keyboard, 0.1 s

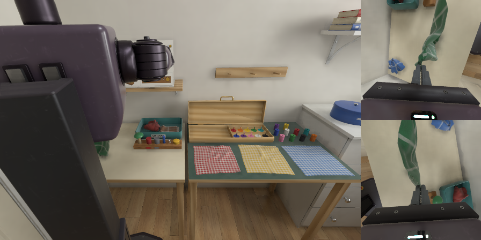R -411 454 784, -25 90 35, 15 -32 93, 2. L -626 404 787, 14 91 39, 8 38 -92, 2. Base. Camera 1482, -1 48 88, 100 2 0

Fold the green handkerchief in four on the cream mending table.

R> d1 r1 s3 l2 x2 L> a2 f5 s1 k1 e1 z3
